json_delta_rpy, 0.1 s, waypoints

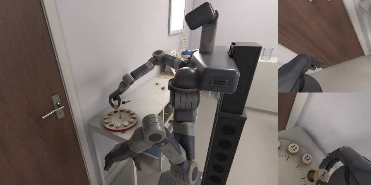R 605 -42 872, -1 0 -100, 98 19 -1, 24, tips 15 26 124, 24 64 126, 6 65 125, -10 41 56, -22 41 51. L 252 426 930, 0 0 -100, -98 -20 0, 96, tips 15 12 123, 21 -106 124, 4 -106 125, -13 -107 122, -28 -104 102. Base. Camera 11 767 1430, 40 -82 -42, -91 -42 -4

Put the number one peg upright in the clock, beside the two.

{"right": {"position": {"x": 2.4, "y": 6.0, "z": -11.0}, "rotation": {"roll": 0.3, "pitch": -0.2, "yaw": 0.4}, "grip": 0.10, "thumb": {"thumb_x": 4.6, "thumb_y": 34.0, "thumb_z": -14.1}, "index": {"index_x": -3.0, "index_y": -18.2, "index_z": -7.0}, "middle": {"middle_x": -0.3, "middle_y": -15.8, "middle_z": -6.9}, "ring": {"ring_x": 0.1, "ring_y": 1.9, "ring_z": -0.7}, "little": {"little_x": 0.4, "little_y": -0.1, "little_z": -0.2}}, "left": {"position": {"x": 0.0, "y": -0.1, "z": 0.3}, "rotation": {"roll": -0.2, "pitch": 0.1, "yaw": -0.1}}, "base": {"forward": 0.0, "left": 0.1, "turn_left": 0.0}}
